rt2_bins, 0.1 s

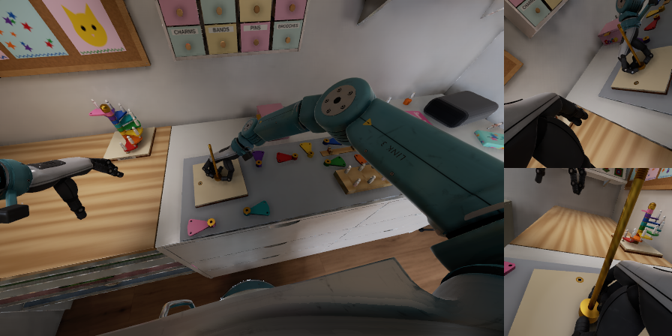R 497 33 23, -39 24 -89, 44 89 5, 14, tips 17 27 107, 17 68 107, 6 44 73. L 415 304 171, 0 0 -100, -91 42 0, 96, tips 15 12 123, 21 -106 124, 4 -106 125. Base. Head -12 52. Camera 131 -15 537, 60 -13 -79, -21 -98 0

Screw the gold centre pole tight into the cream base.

0 128 129 128 128 128 110 255 128 130 128 128 126 128 128 128 126 128 128 128 128 128 128 0 128 128 128 128 128 128 128 128 128 128 128 128 128 128
